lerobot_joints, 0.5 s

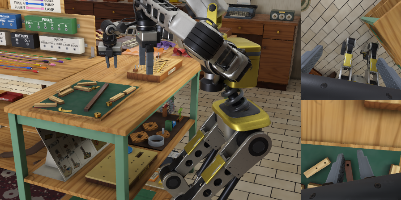R joints 68 80 -61 101 -107 108 122, 375 -494 869, -9 -29 -95, -96 27 0, 26. L joints 125 45 -89 114 123 -103 72, 333 160 1040, 0 0 -100, 0 -100 0, 110. Torso joints 291. Base. Camera 571 1342 1371, -20 -92 -35, -98 21 1
{"right_j1.pos": 68.1, "right_j2.pos": 79.9, "right_j3.pos": -60.8, "right_j4.pos": 101.1, "right_j5.pos": -107.3, "right_j6.pos": 108.4, "right_j7.pos": 122.4, "right_grip.pos": 23, "left_j1.pos": 124.8, "left_j2.pos": 45.4, "left_j3.pos": -88.7, "left_j4.pos": 113.6, "left_j5.pos": 123.5, "left_j6.pos": -103.3, "left_j7.pos": 72.4, "left_grip.pos": 100, "t1.pos": 290.6, "forward.pos": 0.0, "left.pos": 0.0, "turn_left.pos": 0.0}

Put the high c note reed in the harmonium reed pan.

{"right_j1.pos": 77.6, "right_j2.pos": 54.8, "right_j3.pos": -73.7, "right_j4.pos": 75.7, "right_j5.pos": -110.1, "right_j6.pos": 110.8, "right_j7.pos": 143.8, "right_grip.pos": 23, "left_j1.pos": 124.9, "left_j2.pos": 45.4, "left_j3.pos": -88.7, "left_j4.pos": 113.5, "left_j5.pos": 123.6, "left_j6.pos": -103.3, "left_j7.pos": 72.4, "left_grip.pos": 100, "t1.pos": 290.0, "forward.pos": 0.0, "left.pos": 0.1, "turn_left.pos": 0.0}
